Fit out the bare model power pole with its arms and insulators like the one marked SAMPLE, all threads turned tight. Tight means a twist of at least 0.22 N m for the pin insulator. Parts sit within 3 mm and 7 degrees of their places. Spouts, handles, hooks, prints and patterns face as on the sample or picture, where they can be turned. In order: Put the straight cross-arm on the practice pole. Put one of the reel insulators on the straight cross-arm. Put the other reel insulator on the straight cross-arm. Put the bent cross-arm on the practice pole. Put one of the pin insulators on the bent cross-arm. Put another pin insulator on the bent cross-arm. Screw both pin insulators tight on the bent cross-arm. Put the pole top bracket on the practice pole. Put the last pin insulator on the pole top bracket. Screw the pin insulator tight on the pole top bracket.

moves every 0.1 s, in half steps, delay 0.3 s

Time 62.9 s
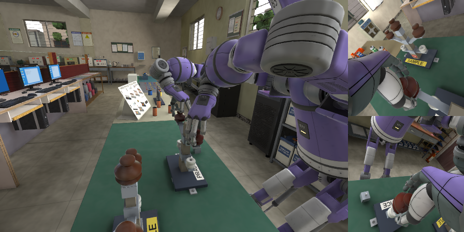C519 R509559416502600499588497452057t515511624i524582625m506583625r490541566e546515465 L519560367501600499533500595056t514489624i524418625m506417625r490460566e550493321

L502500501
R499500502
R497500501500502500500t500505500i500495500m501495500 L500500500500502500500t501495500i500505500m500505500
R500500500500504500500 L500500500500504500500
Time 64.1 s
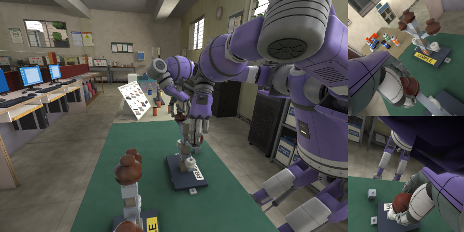C519 R508559416501600501592499461047t515512624i524574625m507574626r490541566e544513458 L519559367501600499523501597046t516485625i524425626m506424626r490460566e551486329

R498500499500610500500t502517497i499491498m499489497r500500497e553488600 L500500500501610498500t500482497i499510498m500509498r500500497e537524401
R498500499502608501500m500488497r500500497 L500500500501606498500t499483497
R499500502502606501500 L501502498503602499500r500500497
R499500502499602502500i499492499r500500497e550460554 L501500498502600501500t499482497r500499497e554528416
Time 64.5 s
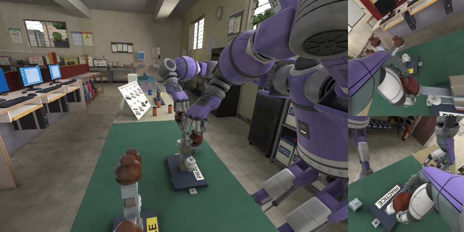C519 R508560416502600501541500409043t514517624i523574625m506575625r490541564e551513477 L518560367501600499583499555043t516483624i524425626m506424625r490460563e556484315

R499500502499594502500e539442532 L501500498500594500500
R501500503500584500500 L499500497501582498500
R501500503502582501500r500501497 L497502498504580498500r500499498
R499500502502578501500e507466495 L499502497503578499500
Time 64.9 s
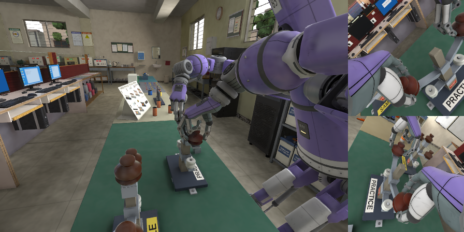C519 R508560416502600501467501405043t515517624i524574625m507575625r490541560e562506492 L519560367500600499599499484042t516483624i524426625m506425625r490459559e566491296

R499500502502576501500e494502494 L499500497501576498500
R499500502502580501500t500517497m499490497r500501499e482516487 L498500499501576498500t498483497r500499499e496542491
R499500502502584501500 L497500501502580497500e483570493
R497500501502586501500 L499502497502584497500e471574506
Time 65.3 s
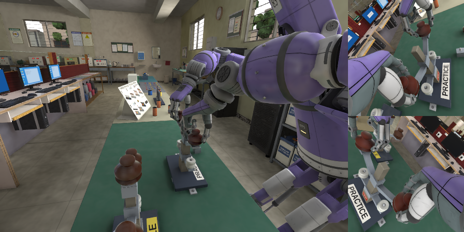C519 R508560416502600500421502439043t516517624i524574625m507575625r490542557e566496494 L519560367500600499573499431042t516482624i524425625m506424625r490458557e573496288

R497500501501594498500 L500502500501594498500
R499500502501602498500 L500502500500602500500
R499500502503606499500e454482411 L500500500501608498500
R499500502504610500500e459478402 L500502500501610498500
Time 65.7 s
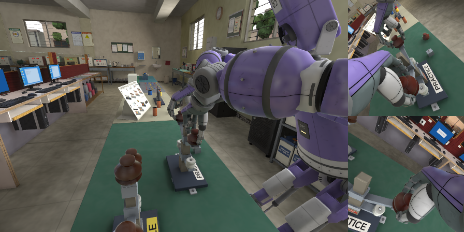C519 R508560416501600500400501497043t515516624i524573625m506574625r490542556e561497488 L519560367501600499521499402042t515482624i524425625m506424625r490457556e570507287

R499500502503610502500e466486404 L500502500500610500500
R502500501502606501500e473492411 L502502501500608500500e445494586
R502500501501580498500e486488432 L501500503500580500500
R501500498501538498500 L499500502500538500500
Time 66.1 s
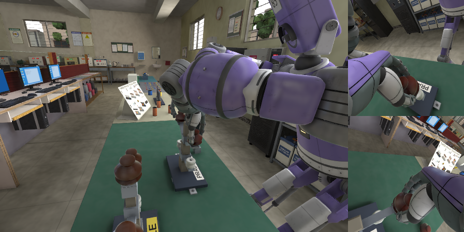C519 R508560416502600500427501569043t514516624i523573625m506574625r490542556e552493470 L519560367501600500445500416042t514483624i524426625m506425625r490457556e558513299

hold
R503500499500500500500
R501500498500500500500 L501500503497500501500
hold
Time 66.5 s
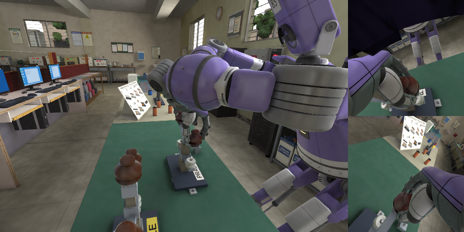C519 R508560416502600501466500594043t514516624i523573625m506575625r490542556e549491457 L519560367501600500414501450042t515483625i524426625m506425625r490457556e550513312

Rt502516498m500490498 Lt500483497i499507499m500507498
Rt501508499i500496499m500495499 L499500502499498502500t500492499i500504500m500504499
R502500501498496499500t500499500i499500500m500499500 L499500502499496502500t499500500i500499500m500499500
R500500500498484499500i500501500m500501500 L500500500499486502500t500501500
R500500500498468499500t500498500i500501500m500501500 L500500500499470502500t500501500i500498500m500498500
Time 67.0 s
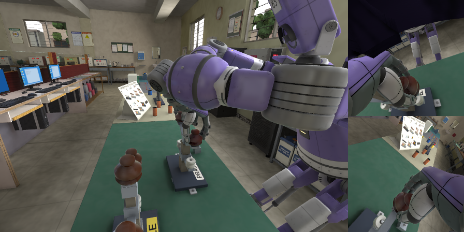C519 R508560416501600501466500594043t514517624i523573625m506575625r490542556e549491456 L519560367501600500413501450043t515483625i524426625m506425625r490457556e550513312

R501500498498442499500t499498500i500502500m500502500 L500500500499442502500t500502500i500498500m500498500e524498454
R500500500497414501500t499497500i500503500m500503500e525486565 L499500502500414500500t500503500i500497500m500497500
R500500500497396501500t500496500i500507500m500505500r500499504 L498500499500396500500t500504500i499493500m500495500r500501504
R502502501498392499500t501498500i500507500r500499505e539504592 L499500497499390502500r500502506e564484422
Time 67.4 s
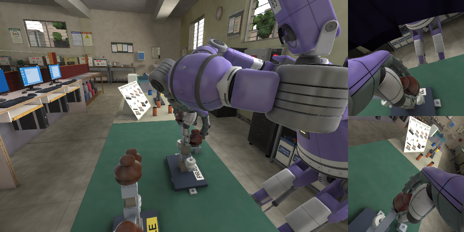C519 R508560416502600500455500589046t515515624i523575625m506577626r490542556e549491459 L519560367501600499419500441046t515485625i524425625m506423625r490457556e551513309

R501500498498394499500r500499505 L500500500499390502500t500501500i500497500r500502508
R500498500497396501500i500501500r500499505e545520586 L500500500499394502500e556468447
R500500500497402501500i500499500r500499505 L500500500502402501500r500501504e548454465
R499500502497410501500i500498500 L500498500502410501500r500500502
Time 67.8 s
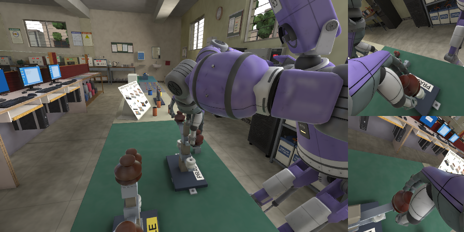C519 R508560416502600501408502539056t514511624i523582625m506581626r490542559e556490475 L519560367501600498477499403055t515489625i524418625m506419625r490458559e562511294

R499500502498416499500 L500500500500416500500
R499500502497420498500e516520528 L500500500500420500500e505486499
R497500501497424498500 L500500500499422502500
R497500501498422499500 L498500499499420502500
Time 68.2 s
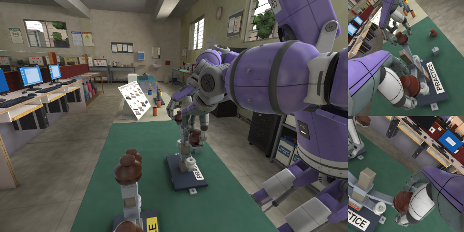C519 R508560416501600501406502467056t515511624i523583625m506582626r490540565e564495490 L519560367501600499549498413056t515489625i524418625m506418625r490460565e572502286

R499502502500416500500 L499500502499416502500
R499502502497412501500 L499498502499412502500
R500500500497402501500 L497500501500402500500
R501500498498394499500 L498500499500394500500e442474584
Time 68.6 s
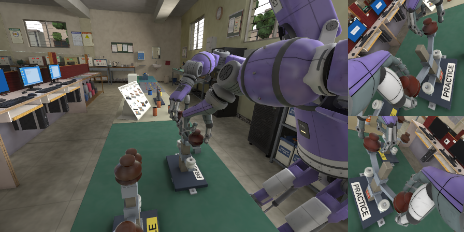C519 R508560416502600501439502421056t515511624i523582625m506582626r490540566e566500494 L519560367501600499589498454056t515489625i524418625m506418625r490460566e571499288

R501500498498390499500 L500500500499390502500
R501500498497388501500e443516411 L500500500497390501500e446486598
R500500500499392502500 L500502500498392499500e458480596
R500500500502392501500 L501500498498392499500e472464600
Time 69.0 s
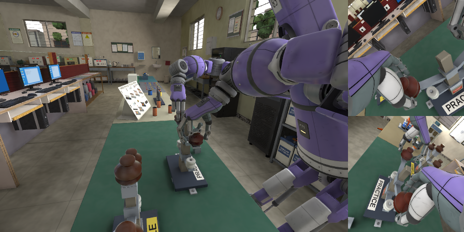C519 R508560416502600501505501400056t515511624i523582625m506582626r490540566e558510488 L519560367501600500597499523056t515489625i524418625m506418625r490460566e561495300

R500500500502388501500 L502498501497388501500e483462594
R500500500502398501500 L502498501498398499500e490470582
R500500500503436499500 L500498500498436499500
R500500500503476499500 L500498500500478500500
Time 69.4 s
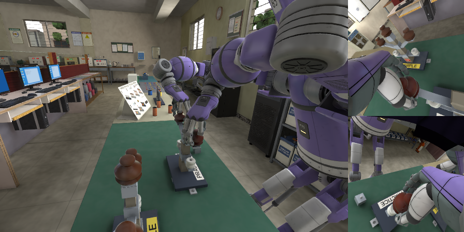C519 R508560416501600499577498436056t515511624i523582625m506582626r490540566e547513468 L518560367501600500550500587056t515489625i524418625m506418625r490460566e552490321

hold
hold
hold
hold
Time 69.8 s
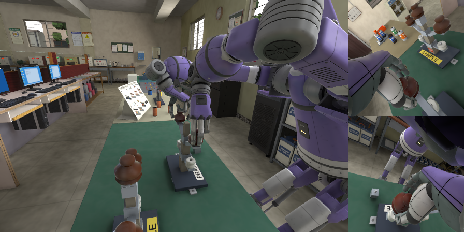C519 R508560416503600499598497479056t515511624i523582625m506582626r490540566e544513454 L519560367501600499503501600056t515489625i524418625m506418625r490460566e550487331

hold
R497500501
hold
hold
hold
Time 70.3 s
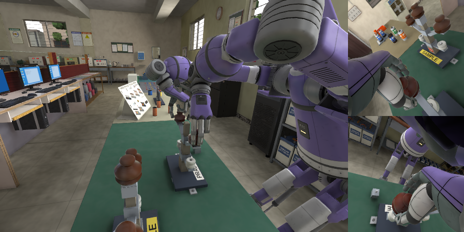C519 R508560416502600500598498480056t515511624i523582625m506582626r490540566e544513454 L519560367501600500504500600056t515489625i524418625m506418625r490460566e550487331

R500500500502502501500t500505500i500495500m500495500 L500500500500502500500t500495500i500505500m500505500
R500500500502506501500 L500500500500504500500
R500500500500508500500t500505500i500495500m500495500 L500500500500506500500i500505500m500505500e503492502
R502500501500510500500t500499500i500495500m500494500 L500500500500510500500t500501500i500505500m500505500
R502500501500524500500i500495500m500494500 L500500500500524500500i500505500m500505500
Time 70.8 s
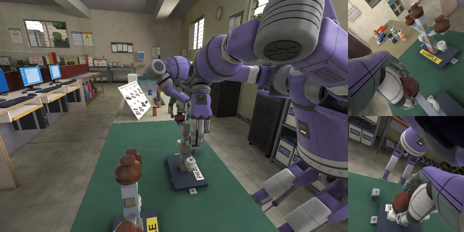C519 R508560416502600501598499479052t515513624i523580625m506580626r490540566e544513454 L519560367501600499505500600052t515487625i524420625m506420625r490460566e550487331

R500500500500542500500i500495500m500499500 L500500500500544500500i500505500m500501500
R499500502500572500500t501504500i500499500m500498499e516498567 L499500502500572500500t500495499i499502499m500501499
R497500501502596501500t501512499i500498499m500496498r500500498 L499500502502596501500t500488498i499504499m500504498r500500498
R499500502502606501500t502517498i499493499m500492498r500500497 L499502502503606499500t501482497i499507498m500507498r500500497
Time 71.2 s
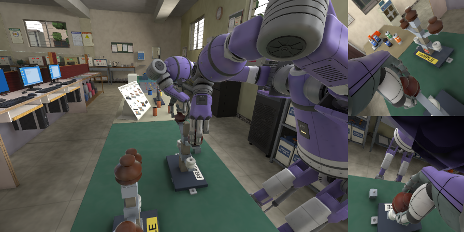C519 R508560416502600501594499465047t514513624i523574626m506574626r490540566e544513457 L519560367501600499518500598046t516487625i524425626m506426626r490460566e551485330

R500500500499610502500t502517497i499490498m500490497e551494608 L500500500501608498500i499509498m500508498e533520403
R500500500499610502500t502517497i499489498m500489497r500500497 L500500500501608498500t500483497i499511498m500509498r500500497
R499498502500610500500r500500497 L500500500501608498500r500500497
R499498502500602500500 L502500501503602499500
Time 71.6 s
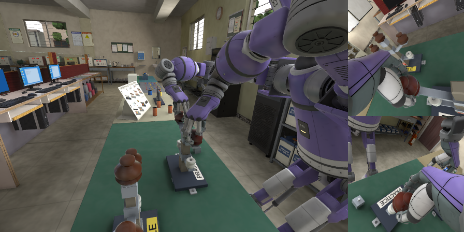C519 R508560416502600501550500414044t514516624i524574625m506575625r490540564e550513474 L518560367501600499577500564043t516483624i523425625m506426625r490460564e556483318

R499500502501596503500r500500497 L502500501503594499500r500500497
R499500502502592501500e535430523 L500500500502590501500
R499498502500584500500r500501497 L500500500500584500500e533532455
R499498502502582501500 L499500497501580498500r500499498
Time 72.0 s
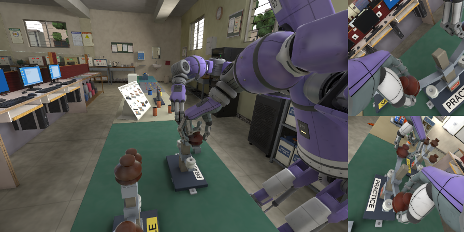C519 R508560416502600501476501403043t514516624i524574625m507574625r490540560e561510491 L519560367501600499600499492043t516484624i523426625m506426625r490460560e565490298

R502500501502580501500e501480494 L500500500501580498500
R501500503502582501500r500501499e490500490 L500500500501580498500
R499500502502584501500 L500500500501580498500r500499499e490550494
R499500502502586501500 L500500500501586498500e474580501
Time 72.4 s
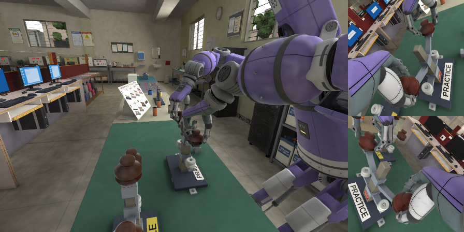C519 R508560416502600501424502436043t515516624i524574625m507574625r490541557e566497493 L519560367501600499576499435043t516483624i523425625m506426625r490459558e572497288

R498498499502590501500r499501499 L501502498501592498500
R498500499501598498500 L501500498501600498500r500499499
R499500502503608499500e453484413 L500500500501606498500
R499500502502610501500e457486406 L500500500501608498500
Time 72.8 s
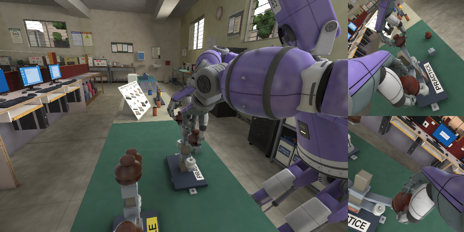C519 R508560416501600500400501492043t515516624i524573625m507574625r490542557e562495488 L518560367501600499526499403043t515483624i523425625m506426625r490458557e570507287

R500500500502610501500e466484404 L501500498502610501500
R502500501503606499500 L502500501502608501500e447498583
R502500501503592499500 L502500501500594500500
R500500500503552499500 L500498500498552499500
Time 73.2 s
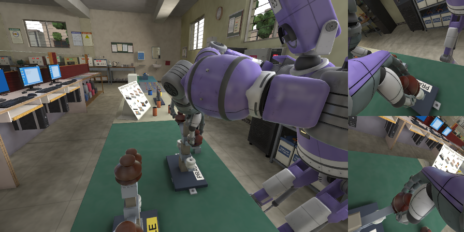C519 R508560416501600500423501564043t514515624i524573625m507573625r489543556e553492471 L519560367501600499451500413043t515483624i523425625m506426625r490457556e558514298

R501500498
R501500498500502500500 L501500498499502502500
hold
hold
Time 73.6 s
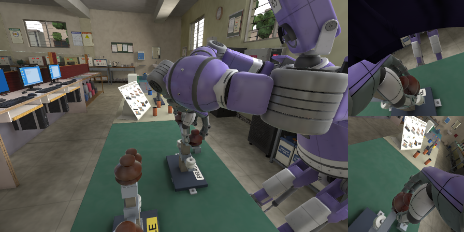C519 R508560417502600501466500594043t514515624i524573625m507573625r489543556e548492457 L519560367502600500414501450043t516484624i523426625m506427625r490457556e550514312

R500500500500498500500t502511499i499495499m500495499 L500498500500498500500t499490499i500506499m500505499
R500500500500494500500t500502500i500499500m500499500 L500498500500494500500t500498500i500501500m500501500
R500500500500480500500t500499500i500501500m500501500 L500500500500480500500t500501500i500499500m500499500
R500500500500460500500t499498500i500501500m500501500 L500500500500462500500t501501500i500498500m500498500e515494470
